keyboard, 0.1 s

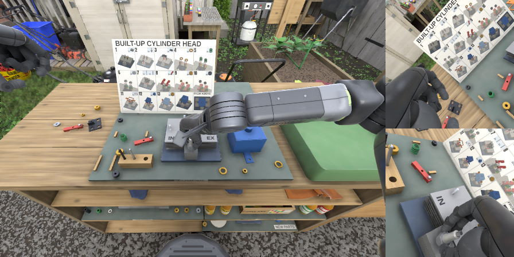R -5 404 310, 0 100 0, -58 0 81, 13, tips 14 32 123, 24 61 125, 6 59 125, -10 41 57, -22 42 51. L -332 177 296, -1 100 -1, -26 -1 -97, 17, tips 17 -24 106, 17 -70 108, 6 -44 74, -10 -40 66, -22 -39 59. Base. Head 0 45. Camera 497, 0 73 68, 100 0 0

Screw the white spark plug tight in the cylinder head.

R> e12 x13 ring 0 2 -1
